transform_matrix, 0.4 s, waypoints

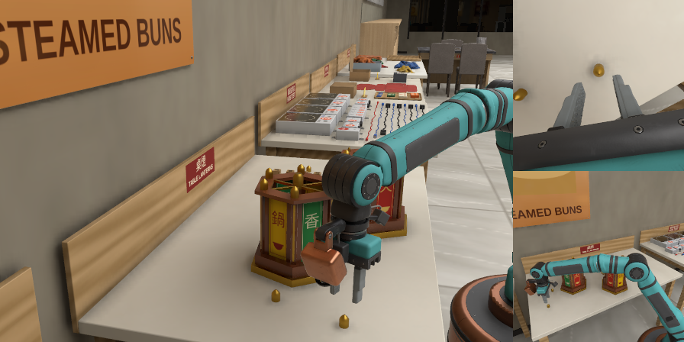R 541 737 76, 0 -1 -100, -93 37 0, 38. Camera 417 1602 580, 32 -90 -29, -94 -33 0
matrix: -0.375 -0.927 -0.002 0.541 -0.927 0.375 -0.006 0.737 0.006 -0.001 -1.000 0.076; gripper: 0.038

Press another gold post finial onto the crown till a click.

matrix: -0.375 -0.927 -0.001 0.541 -0.927 0.375 -0.004 0.739 0.004 -0.001 -1.000 0.054
